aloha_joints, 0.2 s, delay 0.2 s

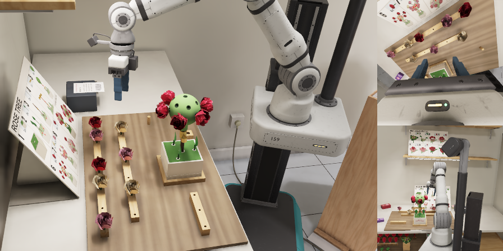R joints 65 33 79 8 67 20, 341 -546 253, 13 2 -99, -99 -2 -13, 63. Torso joints 487. Base. Camera 1344 -228 870, -82 -9 -57, -16 98 8
[1.140, 0.568, 1.377, 0.133, 1.166, 0.357, 0.57, 0.487, 0.000, 0.000, 0.000]

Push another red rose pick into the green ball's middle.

[1.134, 0.587, 1.460, -0.100, 0.914, 0.689, 0.57, 0.487, 0.000, 0.000, 0.000]
